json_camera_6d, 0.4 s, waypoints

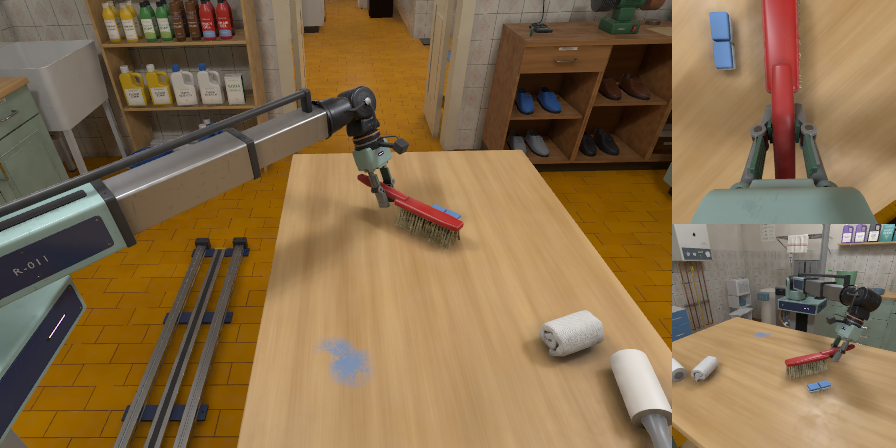R 121 -60 1020, 35 89 30, -67 46 -58, 20. Base. Camera 611, -3 -80 -59
{"arm": {"position": [0.121, -0.060, 1.020], "rotation": [0.653, 0.005, -0.758, -0.674, 0.461, -0.577], "gripper": 0.020}, "base": [0.000, 0.000, 0.000]}

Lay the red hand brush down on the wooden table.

{"arm": {"position": [0.104, -0.041, 1.010], "rotation": [0.651, -0.005, -0.759, -0.674, 0.456, -0.581], "gripper": 0.000}, "base": [0.000, 0.000, 0.000]}
